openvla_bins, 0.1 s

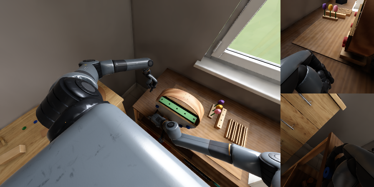R 110 219 728, 6 39 92, -68 -66 32, 21, tips 17 21 107, 26 72 109, 6 44 75, -13 40 67. L 84 -28 765, -21 89 40, -96 -10 -27, 0, tips 24 -44 81, 24 -48 124, 6 -44 75, -13 -40 67. Base. Head 40 58. Camera 735, 0 -54 -84

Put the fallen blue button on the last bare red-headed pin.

128 128 129 128 128 127 54 128 128 128 128 128 128 128 128 128 128 128 128 128 128 128 128 128 128 0 128 128 128 128 128 128 128 128 128 128 128 128 128 128 128 128 128
